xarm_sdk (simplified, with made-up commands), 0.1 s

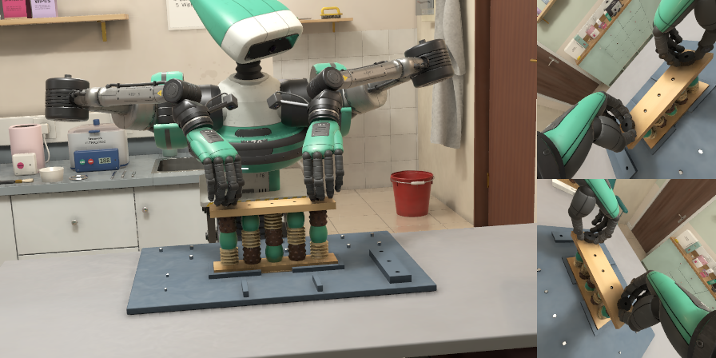R 562 -88 163, -1 0 -100, 84 54 -1, 17, tips 13 31 123, 21 65 125, 3 63 124, -13 59 122, -27 62 109. L 562 88 161, -2 3 -100, -96 27 2, 18, tips 17 -31 123, 21 -65 125, 4 -64 125, -13 -61 122, -28 -63 109. Base. Camera 1998 -119 490, -98 8 -20, 9 99 -5
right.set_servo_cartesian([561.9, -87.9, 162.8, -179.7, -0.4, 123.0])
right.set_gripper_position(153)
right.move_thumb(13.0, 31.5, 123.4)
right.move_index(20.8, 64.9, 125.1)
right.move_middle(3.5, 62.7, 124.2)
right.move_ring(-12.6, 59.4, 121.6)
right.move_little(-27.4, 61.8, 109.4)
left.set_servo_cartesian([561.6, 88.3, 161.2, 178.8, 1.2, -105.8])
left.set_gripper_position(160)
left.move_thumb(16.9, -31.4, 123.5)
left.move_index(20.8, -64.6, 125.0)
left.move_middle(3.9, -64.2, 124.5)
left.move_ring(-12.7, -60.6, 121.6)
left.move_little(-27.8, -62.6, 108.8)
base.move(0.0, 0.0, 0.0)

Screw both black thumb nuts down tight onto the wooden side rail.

right.set_servo_cartesian([562.1, -86.7, 162.6, -179.4, 0.2, 99.5])
right.set_gripper_position(22)
right.move_thumb(17.3, 48.9, 117.5)
right.move_index(20.2, 53.0, 121.6)
right.move_middle(3.8, 59.7, 123.0)
right.move_ring(-12.6, 59.8, 121.6)
right.move_little(-27.4, 62.1, 109.4)
left.set_servo_cartesian([561.9, 88.6, 161.9, 178.4, 0.2, -129.2])
left.set_gripper_position(28)
left.move_thumb(16.9, -48.7, 117.3)
left.move_index(20.3, -53.5, 121.7)
left.move_middle(4.1, -60.3, 123.4)
left.move_little(-27.8, -62.6, 108.9)
base.move(0.1, 0.0, 0.0)
